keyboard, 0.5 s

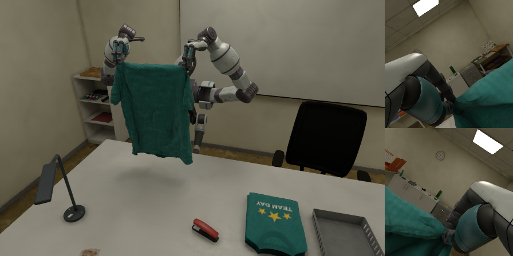R -391 307 1278, -6 84 -54, -9 -54 -84, 0, tips 22 53 151, 27 72 155, 6 65 153. L -20 305 1181, -21 85 -49, 33 53 78, 0, tips 21 -56 150, 29 -71 155, 6 -61 152. Base. Camera 1051, 1 49 87, 100 -1 0

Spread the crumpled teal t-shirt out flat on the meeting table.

R> a7 r8 s44 k1 L> r8 s45 k1
